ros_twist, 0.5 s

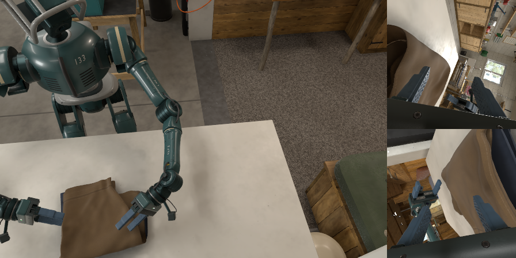R 605 -109 140, 34 85 -41, -15 -38 -91, 70. L 686 96 130, 38 -86 -35, 14 -32 94, 70. Base. Camera 1024 226 1086, -55 17 -82, 29 96 0

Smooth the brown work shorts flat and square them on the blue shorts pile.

right_twist: {linear: {x: 0.017, y: -0.009, z: 0.008}, angular: {x: 0.18, y: -0.05, z: -0.08}}
right_gripper: {position: 0.070}
left_twist: {linear: {x: 0.042, y: 0.004, z: 0.004}, angular: {x: -0.03, y: -0.01, z: 0.08}}
left_gripper: {position: 0.070}
cmd_vel: {linear: {x: 0.000, y: 0.000}, angular: {z: 0.000}}
